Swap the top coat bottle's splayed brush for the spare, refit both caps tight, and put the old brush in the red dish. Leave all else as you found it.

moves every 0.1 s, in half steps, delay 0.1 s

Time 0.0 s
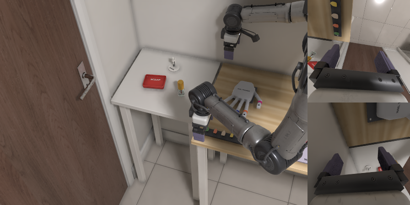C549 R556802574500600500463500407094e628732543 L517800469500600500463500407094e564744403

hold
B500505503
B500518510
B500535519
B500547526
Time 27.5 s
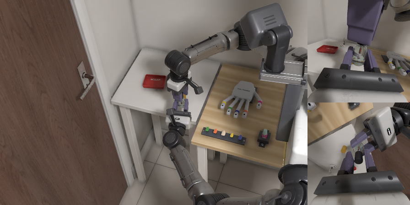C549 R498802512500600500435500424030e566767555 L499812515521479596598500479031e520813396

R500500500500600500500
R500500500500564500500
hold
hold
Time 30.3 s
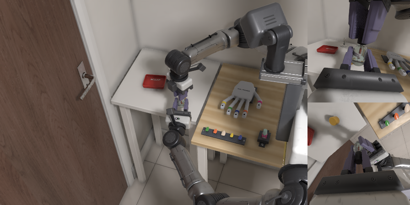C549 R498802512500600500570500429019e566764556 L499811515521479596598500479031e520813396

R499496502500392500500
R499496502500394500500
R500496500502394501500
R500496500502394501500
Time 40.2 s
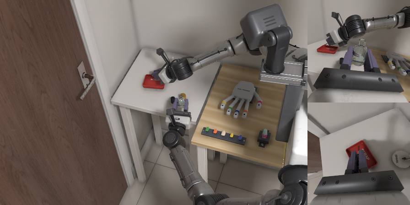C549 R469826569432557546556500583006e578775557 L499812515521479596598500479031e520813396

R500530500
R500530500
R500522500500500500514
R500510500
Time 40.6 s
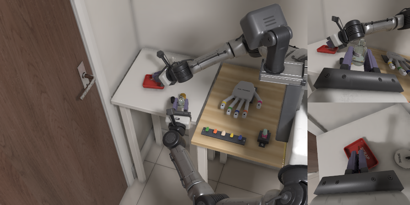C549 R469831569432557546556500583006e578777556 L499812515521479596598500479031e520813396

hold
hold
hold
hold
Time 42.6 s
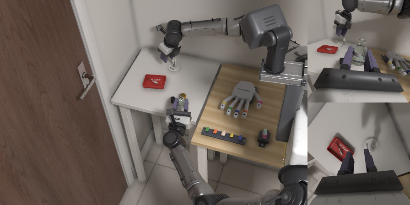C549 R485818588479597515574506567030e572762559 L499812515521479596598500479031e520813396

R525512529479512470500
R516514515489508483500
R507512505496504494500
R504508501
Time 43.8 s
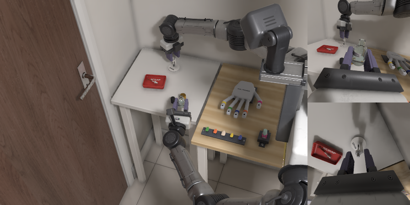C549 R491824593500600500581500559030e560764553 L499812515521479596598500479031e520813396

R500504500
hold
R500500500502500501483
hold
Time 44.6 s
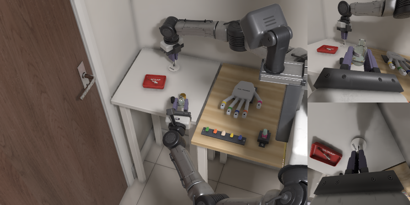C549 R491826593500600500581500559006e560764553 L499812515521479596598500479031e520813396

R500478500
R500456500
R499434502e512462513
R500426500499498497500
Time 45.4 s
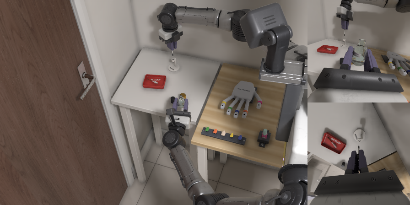C549 R491805591500600500579500562006e566755557 L499812515521479596598500479031e520813396

R506448414498474499500
R506458408500472500500
R507466404500470500500
R509472400498470499500
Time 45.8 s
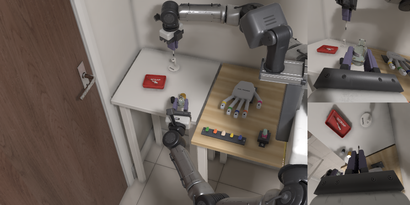C549 R492793574500600501567500574006e573751561 L499812515521479596598500479031e520813396

R509478400498470499500e509492504
R508482398498468499500e502494501
R507486400498468499500e496498499
R508490398498468499500e489500496
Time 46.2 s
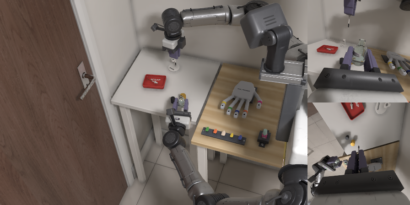C549 R494788554499600501549500587006e575750562 L499812515521479596598500479031e520813396

R508494398498470499500e479498494
R508496398498470499500
R508498398500468500500
R507498400500468500500
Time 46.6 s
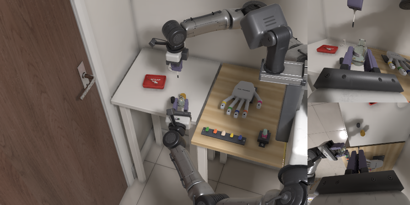C549 R496786533500600500528500596006e572750561 L499812515521480596598500479031e520814396

R507508410499472497500
R505512427499478497500
R503512458498488499500
R501510486
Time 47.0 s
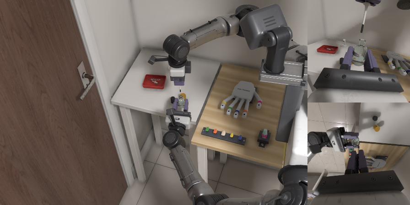C549 R498787514500600501509499600006e565752558 L499812515521479596598500479031e520814396

hold
hold
hold
hold
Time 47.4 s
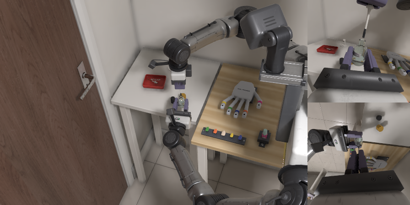C549 R498788512500600500507500600006e565752558 L499812515521479596598500479031e520814396

R500506500
R498512499
R498524499
R500536500
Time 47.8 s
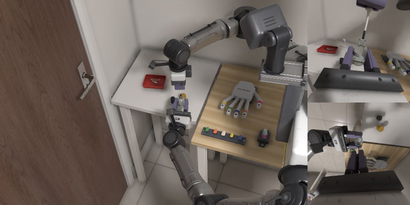C549 R498789512500600500507500600006e565753557 L499812515521479596598500479031e520814396

R502546501
R500548500
R500538500502500501500
R500522500502500501511
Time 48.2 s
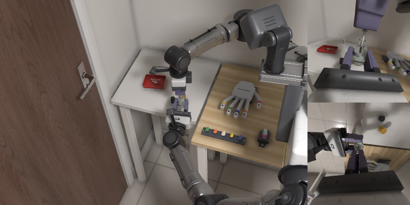C549 R498798512500600500507500600006e566757557 L499812515521479596598500479031e520814396

R500508500
hold
R500500500
hold
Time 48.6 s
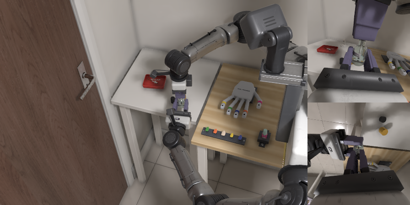C549 R498801512500600501507499600014e566758557 L499812515521479596598500479031e520814396

hold
hold
hold
R500484500500500500525
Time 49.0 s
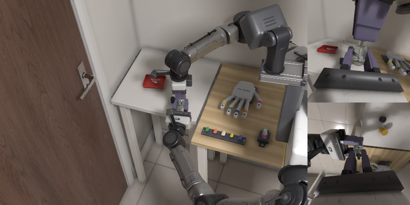C549 R498801512500600501507499600017e566758557 L499812515521479596598500479031e520814396

R499468504
R490462526
R481472553
R474502578
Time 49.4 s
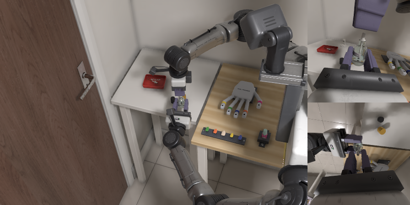C549 R497796514500600501507499600017e566756557 L499812515521479596598500479031e520814396

R469536589e513500505
R472568582
R477586569
R483606549
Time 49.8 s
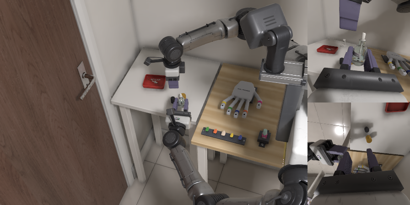C549 R491801530500600500507500600042e568756558 L499811515521479596598500479031e520813396

R489612534
R493610519
R496598509
R499566502
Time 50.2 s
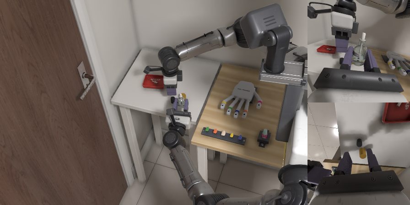C549 R489823539500600500507500600042e567764556 L499812515521479596598500479031e520813396

R500530500
hold
hold
hold
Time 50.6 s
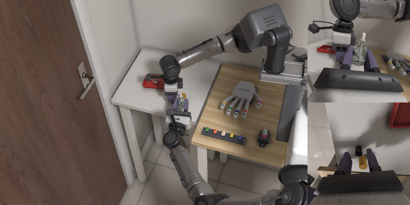C549 R488832539500600501507499600042e567768555 L499812515521479596598500479031e520813396

hold
R497516501
R497532503498500499488
R499536502
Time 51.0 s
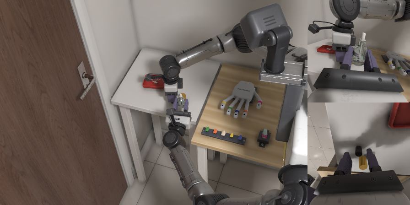C549 R488833539500600501507499600042e566769555 L499812515521479596598500479031e520813396

R500526500
R500512500
hold
hold
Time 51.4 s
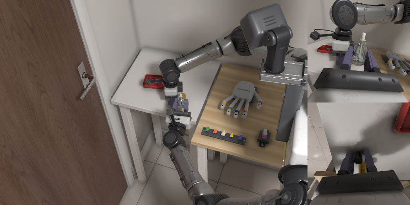C549 R488839539500600500507500600030e566771553 L499812515521479596598500479031e520813396

R500500500500498500470
hold
hold
hold
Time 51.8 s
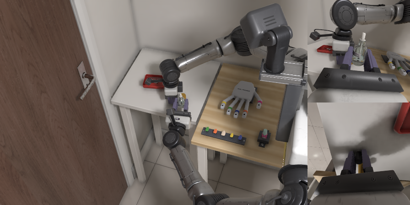C549 R488838539500600500506500600019e566771554 L499812515521479596598500479031e520813396

hold
hold
R500494500
R500480500
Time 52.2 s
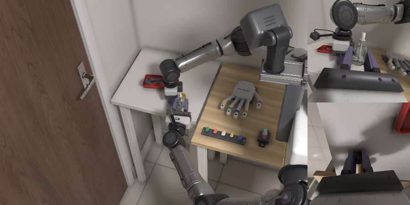C549 R488838539500600500506500600019e566771554 L499812515521479596598500479031e520813396

R501450498
R501420496e509462514
R503404493e509454516
R503400486
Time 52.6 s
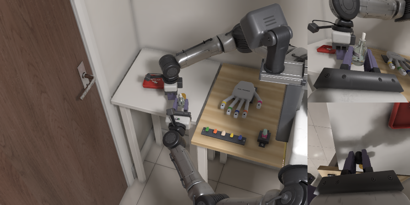C549 R488829539500600500506500600019e567767555 L499812515521479596598500479031e520813396

R508402475500500500500
R511404466
R516412455
R520420443
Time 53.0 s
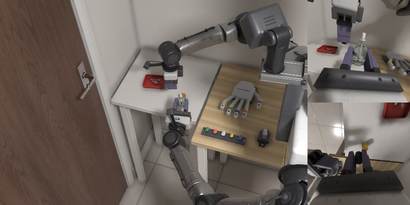C549 R490808534499600500506500600019e568759558 L499812515521479596598500479031e520813396

R525432430
R526450422
R525476424
R522498438
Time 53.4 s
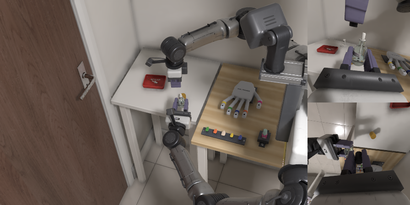C549 R495794520499600500506500600019e567755558 L499812515521479596598500479031e520813396

R512510464e494498498
R505514487e500500500
R500510500
hold
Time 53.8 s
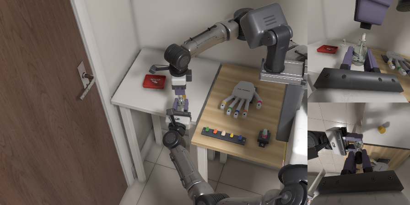C549 R498795512500600500506500600019e565754557 L499812515521479596598500479031e520813396

R500502500
hold
hold
hold
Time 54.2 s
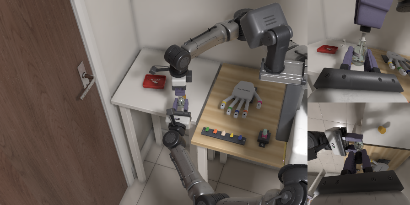C549 R498796512500600500506500600019e566755557 L499812515521479596598500479031e520813396

R500502500
R500508500500502500500
R500518500
R500526500
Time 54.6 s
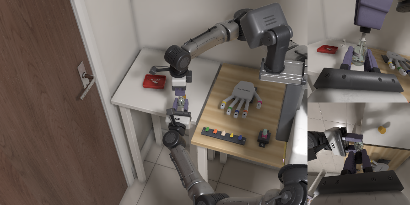C549 R498796512500600500507500600019e566755557 L499812515521479596598500479031e520813396

R500526500
R500520500
R500512500
hold
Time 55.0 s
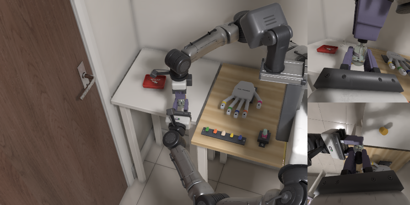C549 R498801512500600500507500600019e566757557 L499812515521480596598500479031e520813396

hold
R500502500500528500500
R500502500500558500500
R500502500500584500500
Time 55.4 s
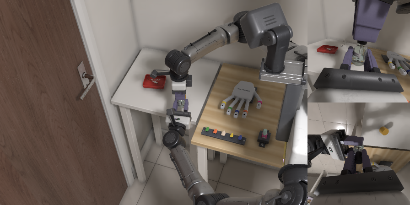C549 R498801512500600500514500599019e566758557 L499812515521479596598500479031e520813396

R500502500500598500500
R500502500500608500500e500502500
R500502500500610500500
R500502500500610500500
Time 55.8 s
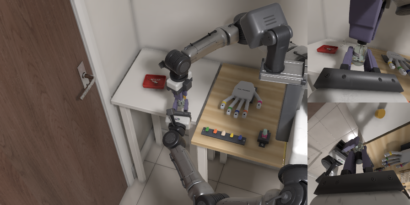C549 R498801512500600500572500570019e566759557 L499812515521479596598500479031e520813396

R500502500500608500500
R500502500500608500500
R500502500500610500500
R500502500500610500500
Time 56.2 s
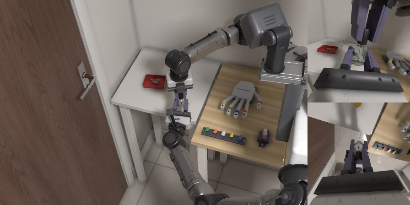C549 R498801512500600500600500499019e566761557 L499812515521479596598500479031e520813396

R500502500500610500500e499506497
R498502499500608500500
R498502499500608500500
R498502499500610500500
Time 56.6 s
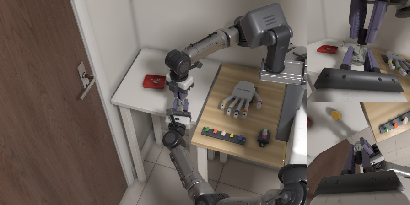C549 R498802512500600500571500430019e566762556 L499812515521479596598500479031e520813396

R500502500500610500500e502504501
R500502500500610500500
R499502502500610500500
R497502501500610500500
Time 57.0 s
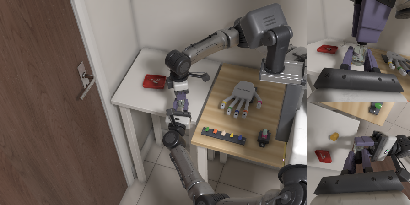C549 R498802512500600500501500400019e566763556 L499812515521479596598500479031e520813396

R498502499502610501500
R498502499502610501500
R499502502500610500500
R499502502500610500500e501506498
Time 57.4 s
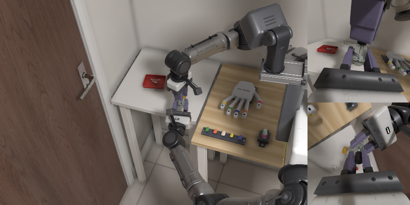C549 R498802512500600500431500428019e566766555 L498812515521479596598500479031e520813396

R499502502502610501500
R497502501502610501500
R499504502500610500500
R499502502500610500500
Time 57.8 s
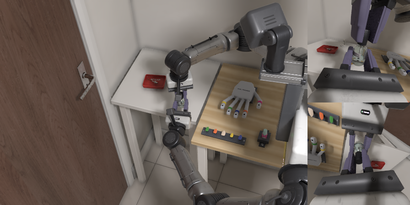C549 R498802512500600500400500498019e566768555 L499812515521479596598500479031e520813396

R499502502502602501510e501508498
R499502502502566501508
hold
R499502502500506500500
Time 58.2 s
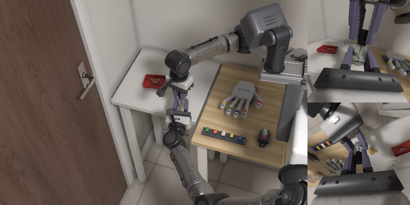C549 R498802512500600500420500559019e566770554 L499812515521479596598500479031e520813396

hold
hold
R501500498500496500500
R501500498500472500500
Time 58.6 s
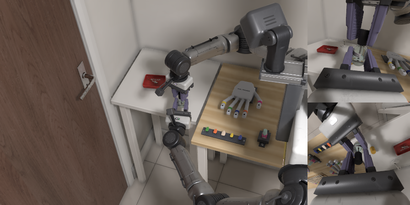C549 R498802512500600500421500561027e566770554 L499811515521479596598500479031e520813396

R500500500500442500500
R499498502500414500503
R500498500500398500500
R500498500500390500500
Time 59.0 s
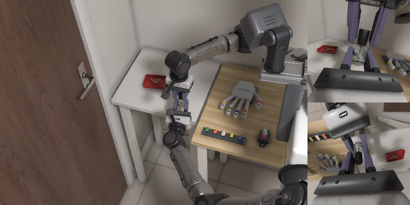C549 R498802512500600500404500529027e566769554 L499812515521479596598500479031e520813396

R500500500500388500500e500484504
R500500500500390500500
R499500502500390500500
R500500500500388500500
